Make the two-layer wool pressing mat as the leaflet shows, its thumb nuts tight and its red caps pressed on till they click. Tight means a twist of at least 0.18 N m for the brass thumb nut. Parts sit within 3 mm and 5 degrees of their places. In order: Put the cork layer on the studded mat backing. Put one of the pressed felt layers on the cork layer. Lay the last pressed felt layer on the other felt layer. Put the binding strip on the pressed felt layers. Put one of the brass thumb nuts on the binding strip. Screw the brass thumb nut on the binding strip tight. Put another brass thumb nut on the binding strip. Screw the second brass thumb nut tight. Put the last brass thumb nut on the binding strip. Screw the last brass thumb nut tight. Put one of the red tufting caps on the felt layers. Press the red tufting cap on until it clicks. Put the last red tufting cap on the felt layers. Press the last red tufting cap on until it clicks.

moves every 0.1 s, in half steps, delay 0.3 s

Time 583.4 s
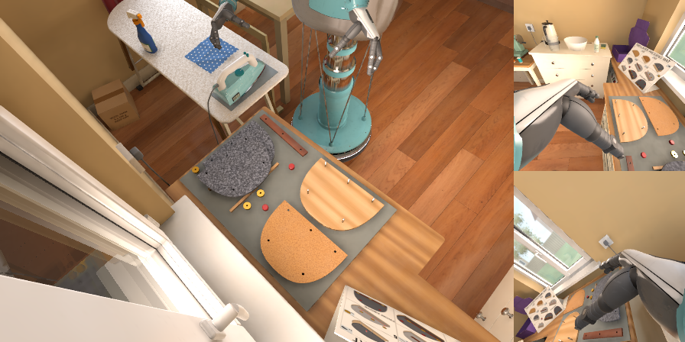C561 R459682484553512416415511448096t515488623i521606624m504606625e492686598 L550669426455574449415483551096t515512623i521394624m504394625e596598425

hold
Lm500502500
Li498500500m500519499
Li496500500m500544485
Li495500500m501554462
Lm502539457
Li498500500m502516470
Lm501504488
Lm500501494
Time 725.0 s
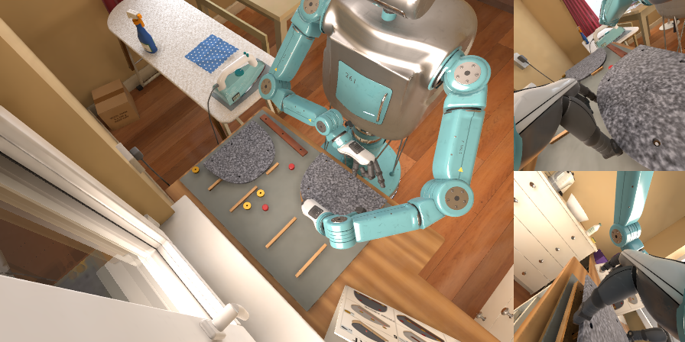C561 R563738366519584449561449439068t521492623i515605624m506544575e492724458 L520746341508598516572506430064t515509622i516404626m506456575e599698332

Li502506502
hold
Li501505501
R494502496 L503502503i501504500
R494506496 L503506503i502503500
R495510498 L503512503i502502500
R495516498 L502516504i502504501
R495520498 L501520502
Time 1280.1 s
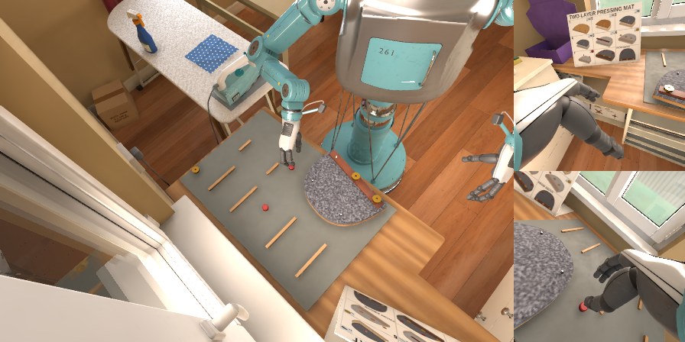C561 R503732389513599490449498414041t515519625i524575625m507575625e483702481 L632724356449585513507489599096t515513623i524395624m507394625e720661409

R386500505506512508500 L502490486497492519500
R388502504505512506500 L502490486497490517500
R385504503505510506500 L502488486497488517500
R386506505504510505500 L501490488496488515500
R386510505502510504500 L501490488493486514500
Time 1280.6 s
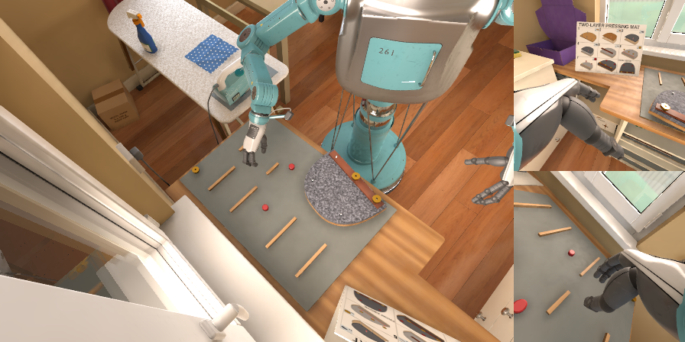C561 R473732390503600496440499420042t515518625i523575625m506575625e476692484 L632721352434574509504491600096t515513623i524395624m507394625e721659411

R386514505502510504500 L501488487493484514500
R388518504502510504500 L501488487495484513500
R390524504501510502500 L501488487494484511500
R394530504500508500500 L500490489493482510500
R401532505499508498500 L500490489494482507500
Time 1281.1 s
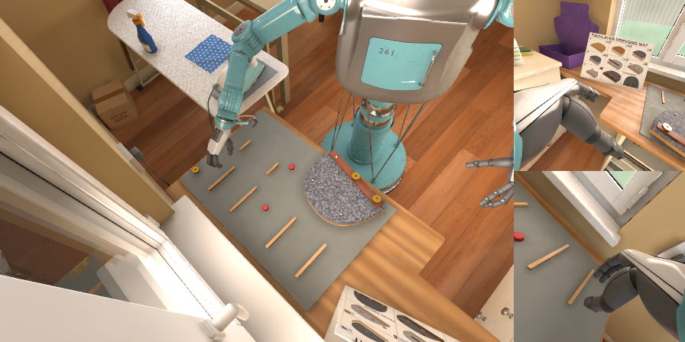C561 R442734392500600500433500425042t515518625i523575625m506575625e472688482 L632717348424565497493496600096t515513623i524395624m507394625e722659412

R426538502 L499492492496486506500
R452540502498504501500 L499494494497492503500
R478534499 L501498497499496503500
R493524499501500502500
R500512500
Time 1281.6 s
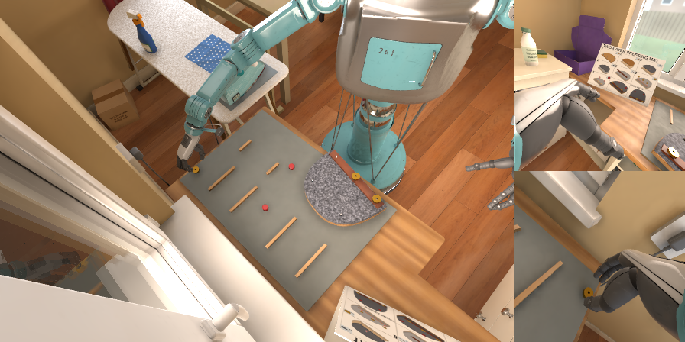C561 R416741393501600500428501430042t515518625i523575625m506575625e472688471 L632714345421558483479500598096t515513623i524395624m507394625e722661413

L500500500
R502502499
hold
hold
R500500500
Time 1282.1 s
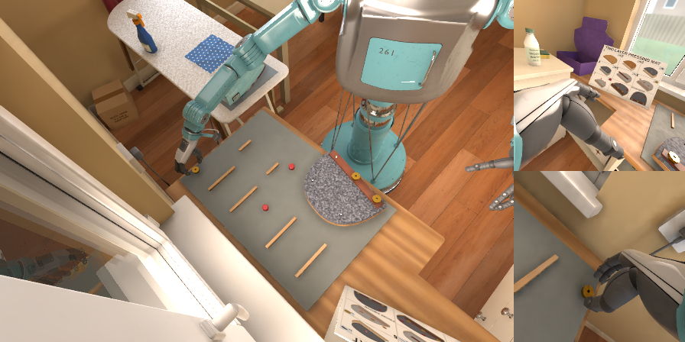C561 R413747393500600500428500431042t515518625i523575625m506575625e474689467 L632714345420557481477500597096t515513623i524395624m507394625e721661413

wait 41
Li499499500m499502500
Li497499500m498519498
Li494500499m498547483
Li493500499m500555459
Li495499499m501537455
Lm502514469
Lm501503488
Lm500500496
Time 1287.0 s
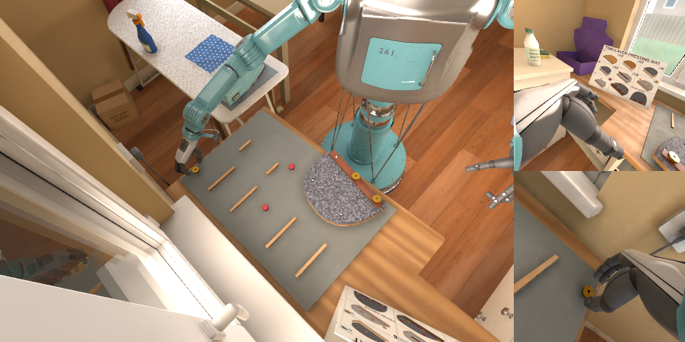C561 R413747393500600500428500431042t515518625i523575625m506575625e474689467 L632714345420557481477500597078t515513623i518397625m505443606e721661413

hold
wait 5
R500502500
R500510500
R502518499
R501524497
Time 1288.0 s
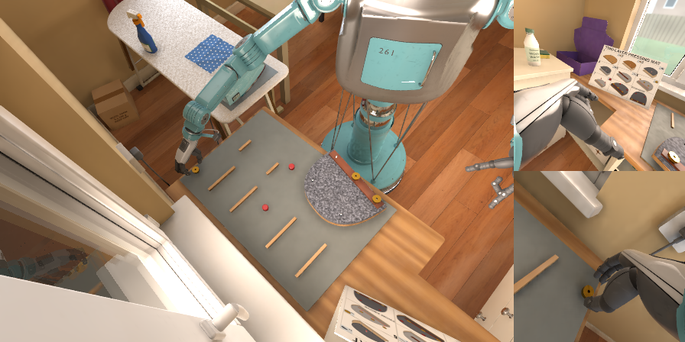C561 R413747393500600500428500431042t515518625i523575625m506575625e474689467 L632714345420557481477500597071t515513623i515397625m506456574e721661413

R501524497
R502520499
R500514500t500504500i500497500m500498500
Rt500510500i500492500m500492500
R500502500t500513500i500488500m500488500
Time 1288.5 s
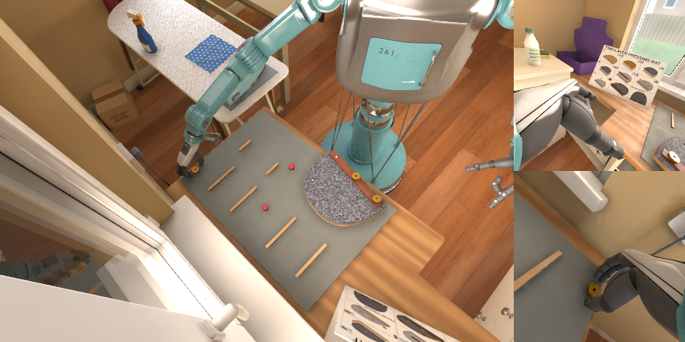C561 R414752393500600500428500431042t515518625i523575625m506575625e475690465 L632714345420557481477500597071t515513623i515397625m506456574e721661413

Rt500505500i500494500m500495500
Rt500506498i500497499m500498499
Rt501513496i499495498m500495498
Rt501519494i499492498m500491497
Rt501514496i499493498m500492497
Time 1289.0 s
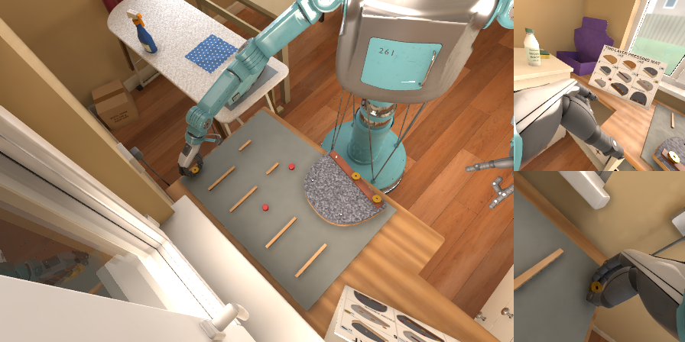C561 R414753393500600500428500431023t516528625i524565625m506566625e475691465 L632714345420557481477500597071t515513623i515397625m506456574e721661413

Rt500510497i500495498
hold
Ri499496499m500493498
R500494500
R500488500
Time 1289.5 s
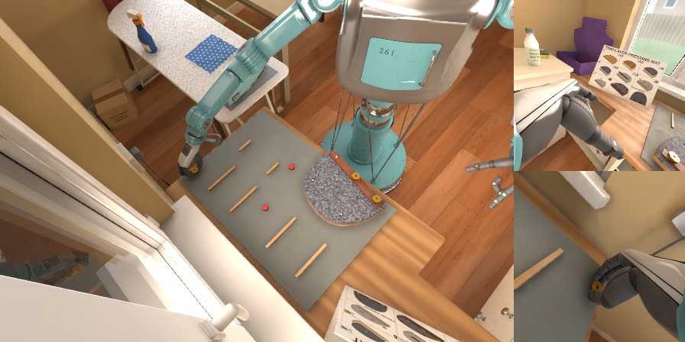C561 R414753393500600500428500431019t516531624i524563624m506566625e475691465 L632714345420557481477500597071t515513623i515397625m506456574e721661413

R500484500
R502480499
R511472500502492499500 L494502501499500498500
R524464500504480500500 L488504503498500495500
R541460499508464499500 L478508505497498493500
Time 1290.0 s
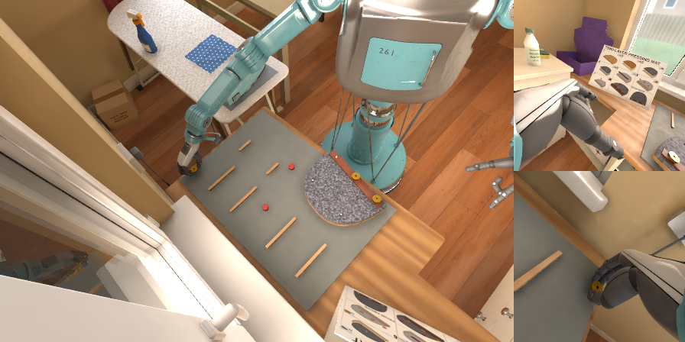C561 R414751393500600500428500431019t516531624i523563625m507566625e475690466 L632714345420557481477500597071t515513623i515397625m506456574e721661413

R558462498510450498500t501512497m499492497 L469510505495498489500
R570466499512440497500t501513496i499494498 L463512506496498486500
R574470499513436499500t501515495i499493498m499491496 L461512506496498486500
R574476499511434500500t501516495m500490496e488478517 L462514508499500487500e476536476
R574482499509434500500t501517495i499493498 L461512506499502487500e473532475
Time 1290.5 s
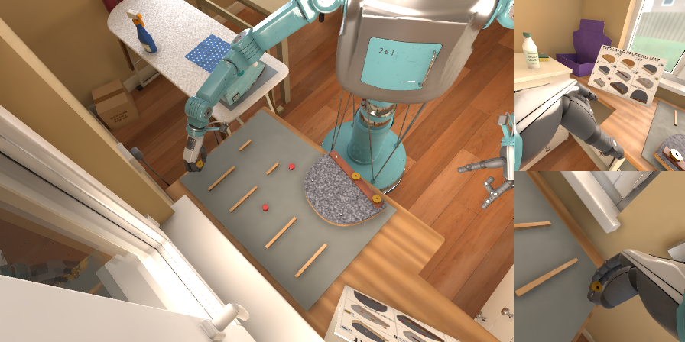C561 R424742393500600506451505413019t516531624i523563625m506566625e472687472 L627716345424562479476504597071t515513623i515397624m506456574e720666411

R575486501509434500500 L463512506501502487500
R575488501507434501500 L463512506501502488500
R572492500505434502500 L463514506504502489500
R572496500503434503500 L464512503504504489500
R572500500503434503500 L465510505504506489500
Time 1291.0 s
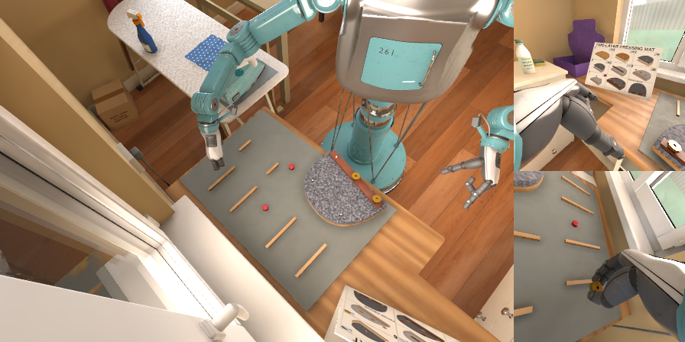C561 R443736393492599513507514401018t516531624i523563624m506566625e470682476 L617720347432570478477508597071t515513623i515396624m506456574e713676405

R573500502504434505500 L465510505506508489500
R571498501502434505500 L465512505507508490500
R569500502502434504500 L466512502507510490500
R570500504502436504500 L466512502507510492500
R570500504502436504500t501515496i499494499 L467512504507512492500
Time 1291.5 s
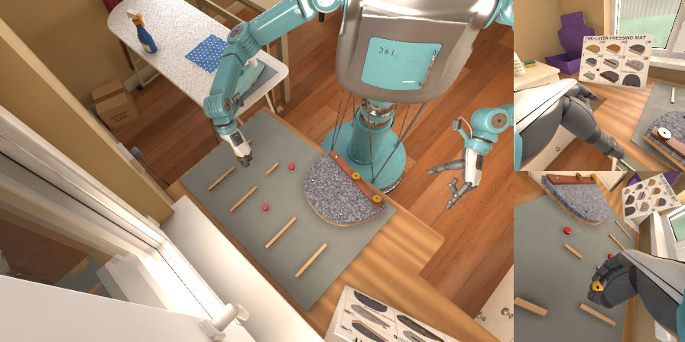C561 R462735393481598509561519423018t516531624i523563624m506566625e470683475 L608723349438577485483506598072t515513623i515396624m506456574e705683399

R570500504502434504500t500511497i500496499m500492497 L465512505507514492500e472500473
R567500503502434504500 L466512502508514494500
R567500503502436504500 L466512502511516495500
R567500503502436504500t501512496 L466512502509518496500
R569500502502436504500t501511497 L466512502509520496500
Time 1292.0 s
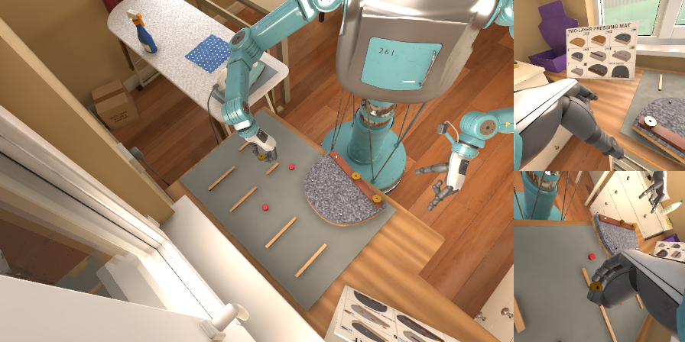C561 R480735394475597496593523472018t515531624i524563625m506566625e471685470 L599727350443582497494500600072t515513623i515396624m506456574e697686393

R569498502503434503500t501513496i499495499 L464512503508520499500
R567498503505434502500t501515495m499491496 L466514502509522500500
R567500503505436502500t501517494i499493498m499490496 L467514504509524500500
R569500502507436501500e521502449 L466514502508526503500
R571498501508436499500e515484441 L464514503508526503500
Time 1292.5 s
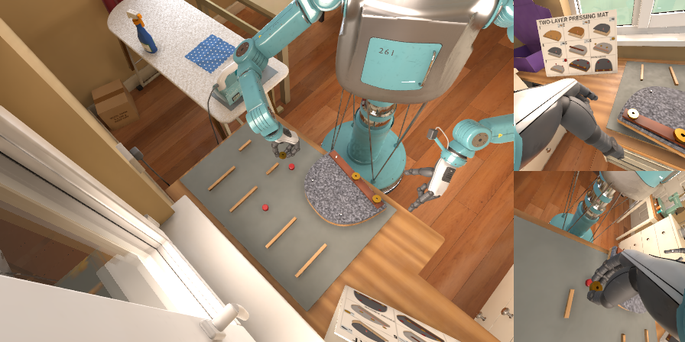C561 R498735394478596483592526529018t516531624i524563625m507566625e475688461 L589730351447584513511492599072t515513623i515396624m506456574e690686387

R571498501511436500500t501516495e513472435 L463514501507528506500
R571498501513436499500e518468428 L464514503506530508500
R574498499514438498500e528466421 L464514503505532511500
R574496499516438497500e537462417 L462514504504532514500
R576494499519438498500e549460414 L460516505502534514500
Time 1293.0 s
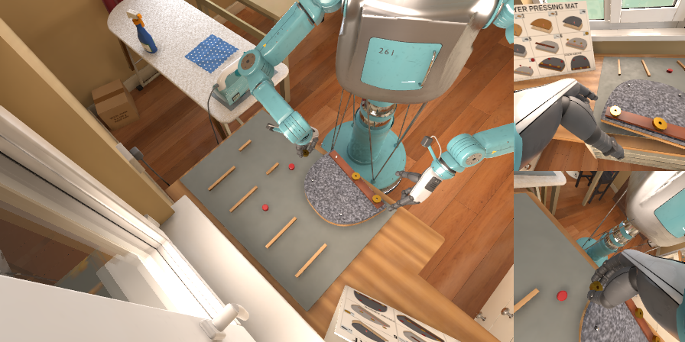C561 R516735394489597480559523578018t516531624i524562625m506566625e479687446 L580734353450580532535485592072t515513623i515396624m506456574e683684383

R575494497521442497500e561460416 L461516502503534516500
R567500498521450497500e563464426 L468514501500528515500
R552508499516462497500e556470444 L475512503499522513500
R530512499510476498500e537482466 L484508503500514509500
R513512501t500510498i499496499m500492498e519490483 L492502501500508504500
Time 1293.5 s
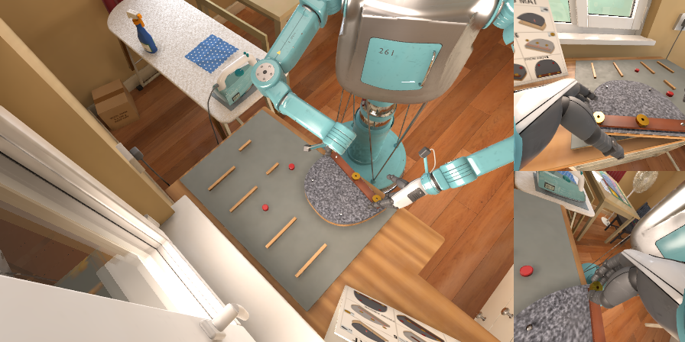C561 R537734394499600493509507599018t516531624i524562625m506566625e490677425 L570738354452573549562489577072t515513623i515396624m506456574e674684379

R504508500502498499500
Rt500511497m500493497
hold
R500500500
hold
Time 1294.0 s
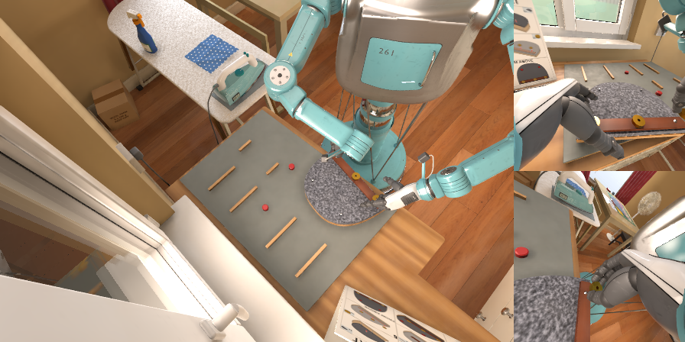C561 R542737394500600500494500600018t516530624i524562625m506565625e499672416 L567739355453570553570493571072t515513623i515396624m506456574e669688379

hold
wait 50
R500504500 L500506500
R499508498 L500512500
R499512498 L498518501
R499514498t499512496i498495498m501494498 L500522500
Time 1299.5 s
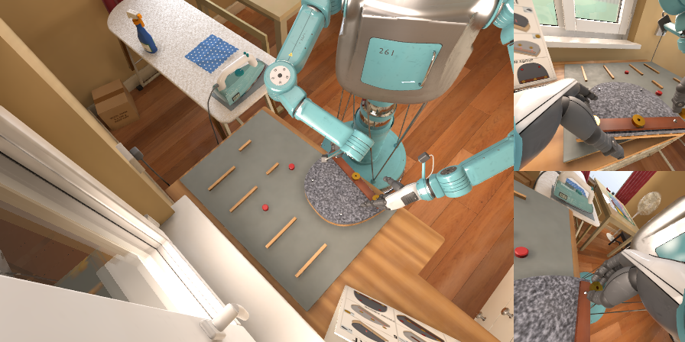C561 R542737394500600500494500600018t516530624i524562625m506565625e499672416 L567739355453570553570493571072t515513623i515396624m506456574e669688379

R500514500 L500520500
R500512500 L500516500
R499508498 L500514500
R499506498 L500510500
L500506500
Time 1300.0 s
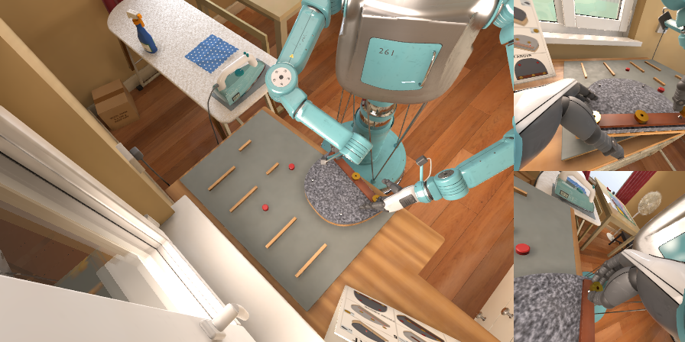C561 R542740394500600500494500600019t514530624i523562624m507566625e500674416 L567744355453570553570493571072t515513623i515396624m506456574e668690380

R499504498t502512497i500496499 L500508500m500500501
R502504499
L502510499
R501502502 L503512501
R499502503 L503514501
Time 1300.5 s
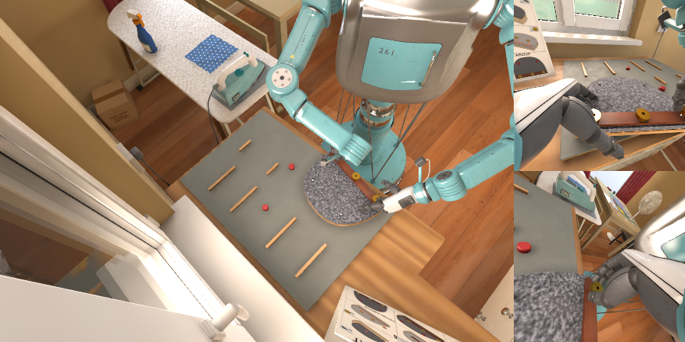C561 R542742394500600500494500600019t514530624i523562624m507566625e500675416 L567745355453571553570493571071t515513623i515396624m506457573e667691381

R498502501 Lm501500503
R497502499 L503516501
L503518503
R501502497 L505520502m500499504
Rt503512497m499493498
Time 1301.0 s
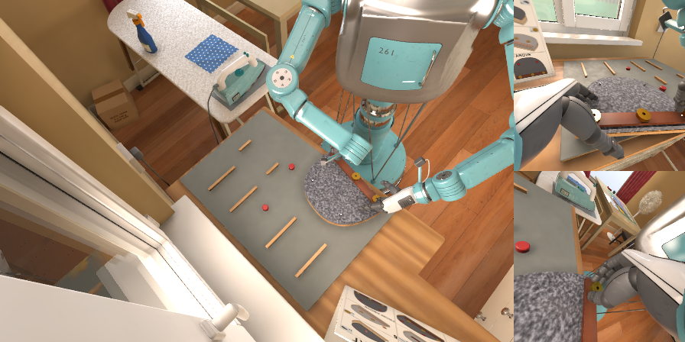C561 R542742394500600500494500600019t515530624i524562625m507566625e500675416 L567745355453571552570494571071t515513623i515396624m507457572e667692381

Lm499499505
hold
Lm499498506
Rt501513496i499495498m500492497
Rt501511497m500493498
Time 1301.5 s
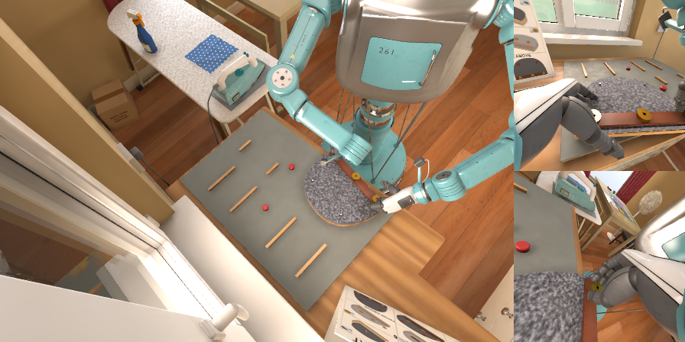C561 R542742394500600500494500600018t516531624i524562625m506566625e501675416 L567745354453571552570494571071t515513623i515396624m507458572e667692381

Lm500497506
Ri499496499 Lm500497507
hold
hold
hold
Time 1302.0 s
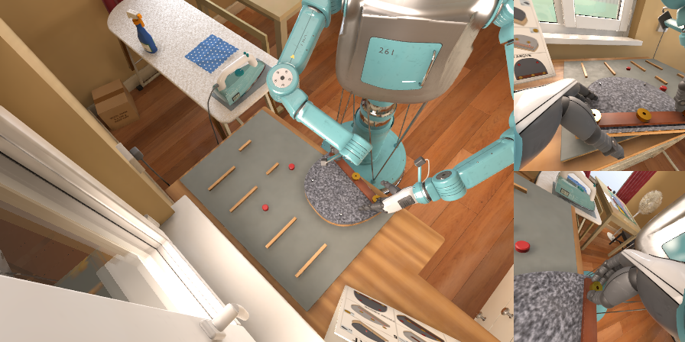C561 R542742394500600500494500600018t516530624i524562624m506566625e501675416 L567745355453571552570494571071t515513623i515396624m506457573e667692381

Lm499497507
hold
hold
Lm500496508
hold
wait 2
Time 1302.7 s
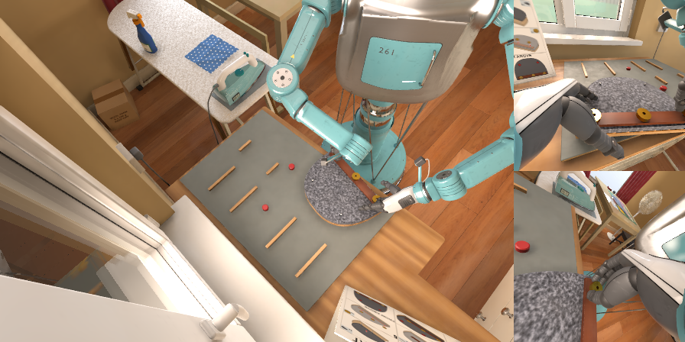C561 R542742394500600500494500600018t516531624i524563625m506566625e501675416 L567745355452571552570495572071t515513623i515396624m506457573e667692381

R498502496500514500500
R498504496500534500500
R497504499500566500500t499511497m500493497
R497504499500592500500t500512497i499495499m500492497e448508541
R497504499500604500500t500514495i499494498m500491496
R497502499502608499500t501516495i499494498
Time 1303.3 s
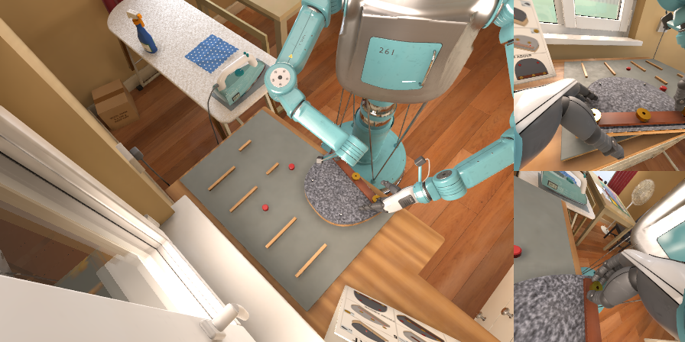C561 R542742394500600500511500599018t516531624i524563625m507566625e499676417 L567745355452571551570495572071t515513623i515396624m506457574e667692381

R497502499501608497500t502517495i499494498m499490496e434506573
R499502498499608498500
R499502498500608500500
R498500496499608498500
R498500496499604498500
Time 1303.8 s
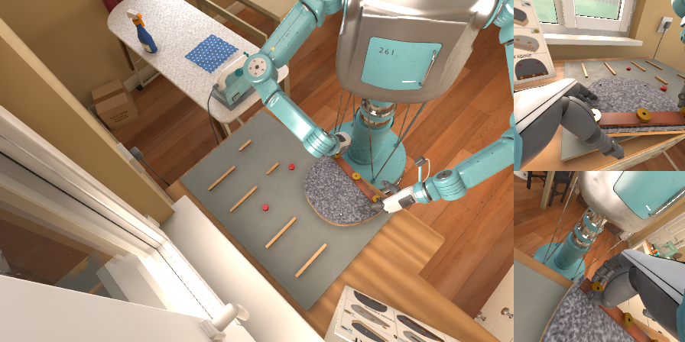C561 R542743395500600500587500550017t516531624i524561624m507565625e484678432 L567745355452571551570495572071t515513623i515396624m506457574e667692381

R498500496499600498500e472508570
R501500497499598498500e489538573
R501500497499598498500e508566576
R499500498500602500500
R498500496500606500500
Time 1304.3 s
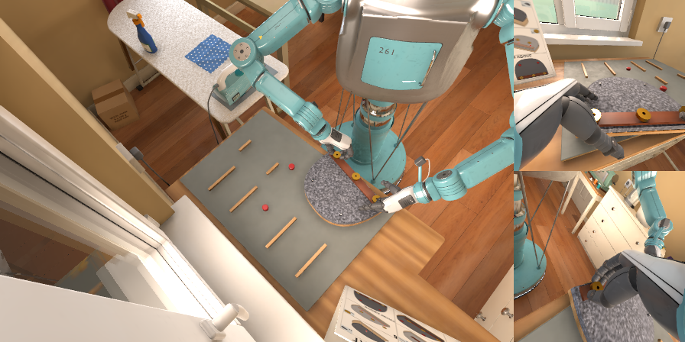C561 R543743395499600500591501460017t516532624i524562624m506566625e473678451 L567745355452571551570495572071t515513623i515396624m506457574e667692381

R498500495500610500500
R496500495498610501500
R496500495498610501500
R497500497501610502500t499515495i498492498m500488495
R497500497501608502500 Lm500497507
